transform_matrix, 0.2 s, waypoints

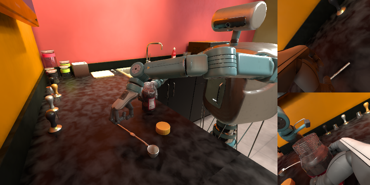R 569 142 70, -6 94 -35, 100 7 0, 61, tips 15 9 124, 21 85 125, 4 84 125. L 684 326 43, -8 9 -99, -75 -67 0, 17, tips 17 -25 107, 17 -69 108, 6 -43 74. Camera 607 781 374, 2 -92 -39, -100 -2 -2
right matrix: -0.022 0.998 -0.065 0.569 0.345 0.068 0.936 0.142 0.938 -0.002 -0.345 0.070; gripper: 0.061; thumb: 0.015 0.009 0.124; index: 0.021 0.085 0.125; middle: 0.004 0.084 0.125
left matrix: 0.661 -0.746 -0.079 0.684 -0.740 -0.666 0.091 0.326 -0.121 -0.002 -0.993 0.043; gripper: 0.017; thumb: 0.017 -0.025 0.107; index: 0.017 -0.069 0.108; middle: 0.006 -0.043 0.074

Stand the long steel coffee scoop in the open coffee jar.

right matrix: -0.021 0.998 -0.065 0.569 0.344 0.069 0.937 0.142 0.939 -0.003 -0.344 0.071; gripper: 0.046; thumb: 0.019 0.050 0.115; index: 0.021 0.058 0.120; middle: 0.004 0.069 0.122
left matrix: 0.661 -0.747 -0.079 0.685 -0.741 -0.665 0.092 0.327 -0.121 -0.002 -0.993 0.023; gripper: 0.010; thumb: 0.017 -0.029 0.107; index: 0.017 -0.065 0.108; middle: 0.006 -0.043 0.075
